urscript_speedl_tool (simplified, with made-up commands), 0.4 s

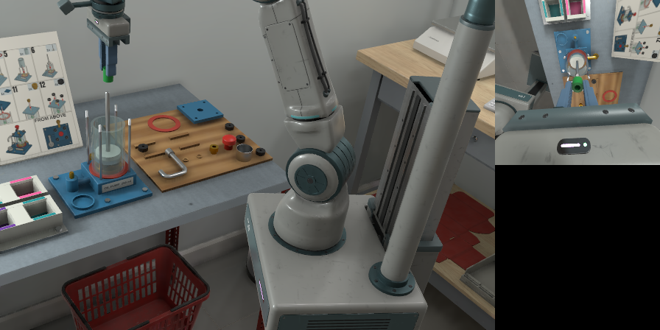R -236 590 1228, -1 100 0, -58 -1 82, 21. Base. Camera 1750, 6 55 83, 99 -12 0

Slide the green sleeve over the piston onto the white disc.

speedl(in_tool([0.006, 0.000, 0.067, 0.02, -0.02, 0.00]), a=5)
rq_move(213)
set_base([0.000, 0.000, 0.000])
